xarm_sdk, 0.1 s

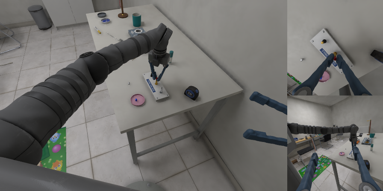R 355 -243 297, 33 94 -9, 94 -33 1, 124. L 676 56 70, 0 0 -100, -27 -96 0, 9. Camera 94 15 640, 61 12 -79, 20 -98 0
right.set_servo_cartesian([355.4, -242.8, 297.1, 173.5, -84.8, 77.2])
right.set_gripper_position(850)
left.set_servo_cartesian([675.8, 55.6, 70.3, 180.0, -0.1, -15.8])
left.set_gripper_position(59)

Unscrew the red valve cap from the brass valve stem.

right.set_servo_cartesian([355.1, -242.8, 297.2, 173.4, -84.8, 77.4])
left.set_servo_cartesian([675.8, 55.6, 71.3, 180.0, -0.1, -15.8])
left.set_gripper_position(128)
